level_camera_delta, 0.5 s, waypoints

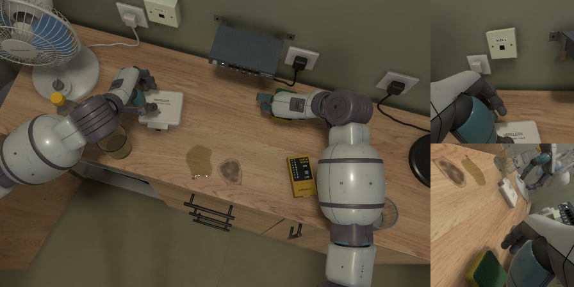R 196 982 434, 7 89 45, -99 -1 16, 95, tips 21 0 153, 30 115 155, 6 116 154. L -183 934 444, 36 92 12, 17 7 -98, 40, tips 21 -28 153, 30 -88 154, 5 -88 154. Camera 1845, 0 95 31, 100 0 0

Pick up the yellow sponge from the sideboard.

R505526515500501500499t500500500i500500500m500499500 L500500500500500500501t500500500i501499500m500500500
